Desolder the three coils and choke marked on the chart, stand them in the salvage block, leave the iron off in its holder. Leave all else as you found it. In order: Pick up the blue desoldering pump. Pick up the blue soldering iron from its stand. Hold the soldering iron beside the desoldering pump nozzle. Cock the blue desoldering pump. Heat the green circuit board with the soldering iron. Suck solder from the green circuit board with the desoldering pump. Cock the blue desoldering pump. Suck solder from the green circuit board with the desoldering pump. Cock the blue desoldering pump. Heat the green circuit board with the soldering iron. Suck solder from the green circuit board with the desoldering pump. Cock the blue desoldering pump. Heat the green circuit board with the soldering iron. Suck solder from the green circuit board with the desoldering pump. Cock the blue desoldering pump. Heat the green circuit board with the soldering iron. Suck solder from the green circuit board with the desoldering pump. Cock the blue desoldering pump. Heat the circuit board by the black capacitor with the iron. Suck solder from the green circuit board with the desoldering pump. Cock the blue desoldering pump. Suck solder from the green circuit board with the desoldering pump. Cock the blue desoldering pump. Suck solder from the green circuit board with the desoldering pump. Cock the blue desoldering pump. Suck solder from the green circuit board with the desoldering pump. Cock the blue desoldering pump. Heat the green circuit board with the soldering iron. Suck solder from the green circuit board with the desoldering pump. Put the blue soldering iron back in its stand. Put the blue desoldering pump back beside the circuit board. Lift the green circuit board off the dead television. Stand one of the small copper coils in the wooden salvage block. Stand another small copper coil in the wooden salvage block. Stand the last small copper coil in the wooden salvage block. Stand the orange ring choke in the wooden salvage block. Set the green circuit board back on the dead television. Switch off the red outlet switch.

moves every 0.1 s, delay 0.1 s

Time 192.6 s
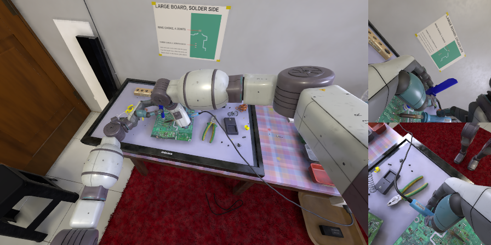C552 R503651382525570567527561426012t520542653i529575654m506575655e575566328 L465643385600497509509503400022t521462653i529417655m506422654e414649241 E500552

R500496500 Lt499496499i500504499
R501496503
R502499505
R501503504
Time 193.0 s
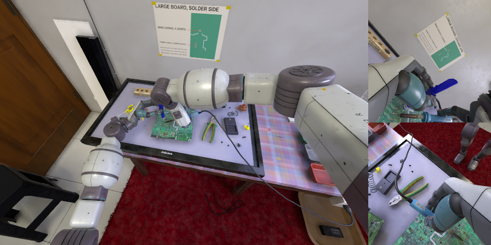C552 R503650382525570567527561426012t520542653i529575654m506576655e576565328 L465643385600497509509503400022t520462653i529418655m506422654e414649241 E500552

R500505501
hold
R500501499
hold
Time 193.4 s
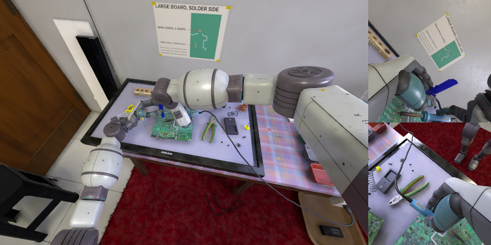C552 R503651383525570567527561426012t520542653i529575654m506575655e575566328 L465643385600497509509503400022t520462653i530418655m506422654e414649241 E500552

hold
hold
Lt501496499i500503499
hold
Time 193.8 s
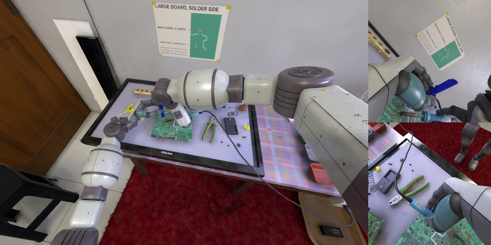C552 R503651383525570567527562426012t520542653i529575654m506575655e575566328 L465643385600497509509503400022t520462653i530418655m506422654e414649241 E500552

hold
hold
hold
hold
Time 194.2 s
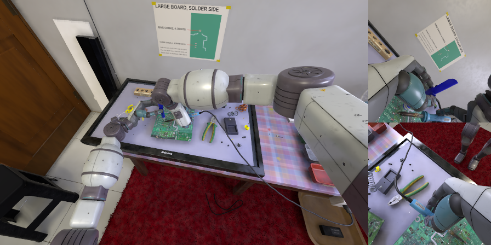C552 R503651383525570567527562426012t520542653i529575654m506575655e575566328 L465643385600497509509503400022t520462653i530418654m506422654e414649241 E500552

hold
hold
hold
hold
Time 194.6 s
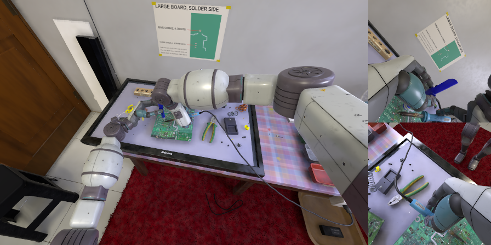C552 R503651383525570567527562426012t520542653i529575654m506575655e575566328 L465643385600497509509503400022t520462653i530418654m506422654e414649241 E500552

hold
hold
hold
hold
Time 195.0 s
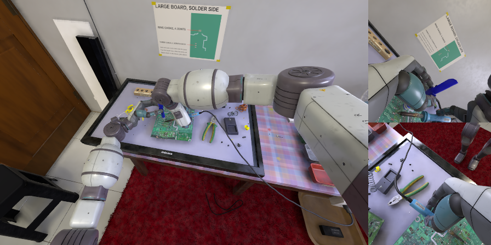C552 R503651383525570567527562426012t520542653i529575654m506575655e575566328 L465643385600497509509503400022t520462653i530418654m506422654e414649241 E500552

hold
hold
Lt502495499
hold
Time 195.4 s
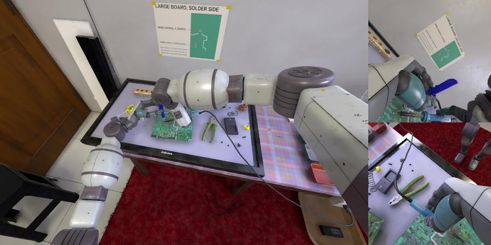C552 R503651383525570567527562426012t520542653i529575654m506575655e575566328 L465643385600497509509503400022t520462653i530418654m506422654e414649241 E500552

hold
hold
hold
hold
